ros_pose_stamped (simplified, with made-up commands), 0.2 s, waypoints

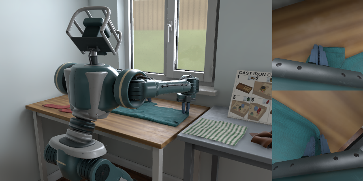R 590 -231 774, 1 0 -100, 72 -70 1, 16. L 674 99 777, 29 -18 -94, -50 -87 1, 3. Base. Camera -810 -861 1291, 78 57 -24, 59 -81 -1
right_pose: {position: {x: 0.5900, y: -0.2311, z: 0.7744}, orientation: {x: 0.921, y: 0.389, z: 0.002, w: 0.004}}
right_gripper: {position: 0.0165}
left_pose: {position: {x: 0.6736, y: 0.0992, z: 0.7766}, orientation: {x: 0.952, y: -0.253, z: 0.166, w: 0.049}}
left_gripper: {position: 0.0028}
base: {forward: 0.0000, left: 0.0000, turn_left: 0.000}

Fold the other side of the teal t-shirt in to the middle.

right_pose: {position: {x: 0.5906, y: -0.2321, z: 0.7700}, orientation: {x: 0.922, y: 0.387, z: 0.001, w: 0.001}}
right_gripper: {position: 0.0115}
left_pose: {position: {x: 0.6733, y: 0.0995, z: 0.7711}, orientation: {x: 0.953, y: -0.254, z: 0.159, w: 0.048}}
left_gripper: {position: 0.0005}
base: {forward: 0.0002, left: -0.0001, turn_left: 0.000}
